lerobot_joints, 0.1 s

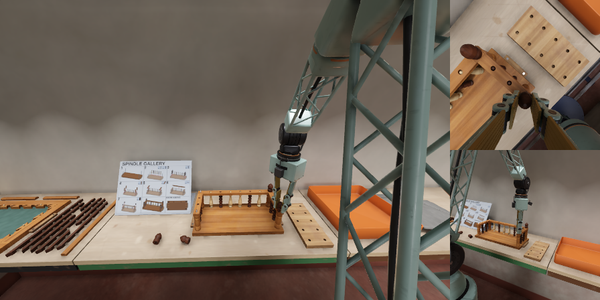R joints 30 14 124 0 42 45, 504 -268 1003, 0 0 -100, -97 -26 0, 27. Torso joints 11. Base. Head -21 20. Camera 67 177 1482, 88 -34 -34, -36 -93 0
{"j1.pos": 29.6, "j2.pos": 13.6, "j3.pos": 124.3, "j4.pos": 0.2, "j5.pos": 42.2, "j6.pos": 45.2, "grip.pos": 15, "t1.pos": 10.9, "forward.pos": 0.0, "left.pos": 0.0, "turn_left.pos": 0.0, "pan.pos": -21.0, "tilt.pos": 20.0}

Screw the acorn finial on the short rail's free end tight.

{"j1.pos": 29.6, "j2.pos": 13.6, "j3.pos": 124.2, "j4.pos": 0.3, "j5.pos": 42.3, "j6.pos": 66.1, "grip.pos": 0, "t1.pos": 11.0, "forward.pos": 0.0, "left.pos": -0.1, "turn_left.pos": 0.0, "pan.pos": -21.0, "tilt.pos": 20.0}
